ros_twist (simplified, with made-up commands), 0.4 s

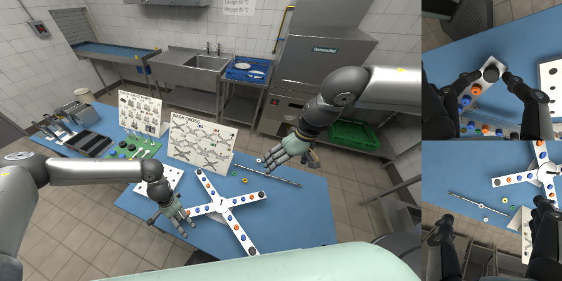R 397 -323 336, 0 0 -100, 0 100 0, 126, tips 0 -75 145, 23 74 147, 0 74 147, -23 74 147. L 340 125 86, -7 -7 -100, 77 64 -10, 33, tips 0 26 145, 23 -102 129, 0 -25 147, -23 -99 132. Base. Head -7 47. Camera 134 -10 780, 68 -8 -73, -12 -99 0

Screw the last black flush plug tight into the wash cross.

right_twist: {linear: {x: 0.000, y: 0.000, z: 0.000}, angular: {x: 0.00, y: 0.00, z: 0.00}}
right_gripper: {position: 0.126}
right_thumb: {thumb_x: 0.000, thumb_y: 0.000, thumb_z: 0.000}
right_index: {index_x: 0.000, index_y: 0.000, index_z: 0.000}
right_middle: {middle_x: 0.000, middle_y: 0.000, middle_z: 0.000}
right_ring: {ring_x: 0.000, ring_y: 0.000, ring_z: 0.000}
left_twist: {linear: {x: 0.001, y: 0.001, z: -0.003}, angular: {x: 0.01, y: 0.01, z: 1.24}}
left_gripper: {position: 0.024}
left_thumb: {thumb_x: 0.000, thumb_y: -0.014, thumb_z: 0.000}
left_index: {index_x: 0.000, index_y: 0.000, index_z: 0.000}
left_middle: {middle_x: 0.000, middle_y: 0.010, middle_z: 0.000}
left_ring: {ring_x: 0.000, ring_y: 0.000, ring_z: 0.003}
cmd_vel: {linear: {x: 0.000, y: 0.000}, angular: {z: 0.000}}
head: {pan: 0.00, tilt: 0.00}
